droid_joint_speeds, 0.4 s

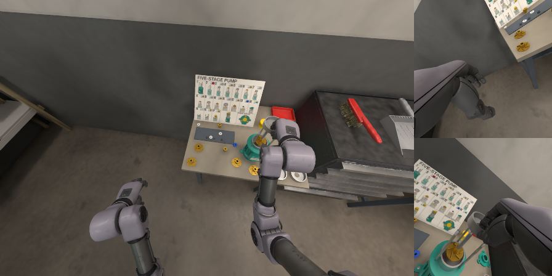R joints 11 -2 132 -21 -84 13, 493 -331 1073, 38 -15 -91, 84 -36 41, 0, tips 15 41 123, 21 54 125, 5 54 125, -12 43 55, -28 40 51. L joints -15 -8 140 -7 -88 -9, 346 263 915, -1 6 -100, -100 2 1, 59, tips 15 -10 125, 24 -84 126, 5 -84 125, -14 -85 122, -36 -84 109. Torso joints 478. Base. Camera 225 -9 1574, 48 -7 -87, -14 -99 0

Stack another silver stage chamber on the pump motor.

[-0.01, -0.16, 0.01, -0.13, 0.06, -0.10, 1.00, -0.002, -0.002, 0.002, 0.000, 0.000, 0.000, 0.000, -0.002, -0.004, 0.000, 0.000, 0.000, 0.000, 0.000, 0.000, 0.00, 0.01, 0.00, 0.01, 0.00, 0.01, 0.38, 0.000, 0.000, 0.000, 0.000, 0.000, 0.000, 0.000, 0.000, 0.000, 0.000, 0.000, 0.000, 0.000, 0.000, 0.000, 0.000, 0.000, 0.000, 0.000]
